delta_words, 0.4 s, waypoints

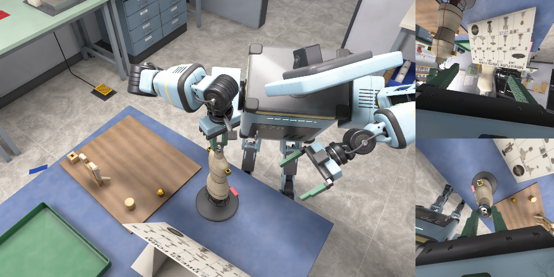R 32 729 596, 0 100 1, -85 0 -53, 30. L 246 759 486, -83 47 -30, 35 1 -94, 110. Base. Camera 1092, 0 76 65, 100 0 0

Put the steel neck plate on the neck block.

R down 10 tipaway 0 close 6 L right 0 tipaway 0
